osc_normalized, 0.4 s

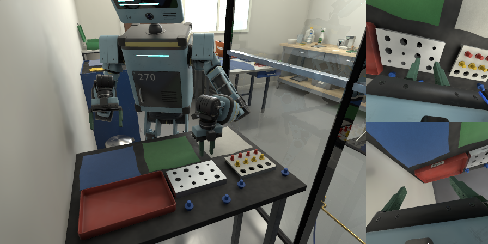R 433 -141 201, 63 22 -75, -34 94 -1, 110. L 451 300 116, 2 0 -100, -47 88 -1, 34. Base. Camera 1194 330 629, -88 -15 -45, -16 99 -2

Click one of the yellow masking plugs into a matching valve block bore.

[0.000, 0.000, 0.000, 0.000, 0.000, 0.000, -1.00, 0.000, 0.038, -0.011, -0.007, 0.041, 0.049, 0.38, 0.000, 0.000, 0.000]
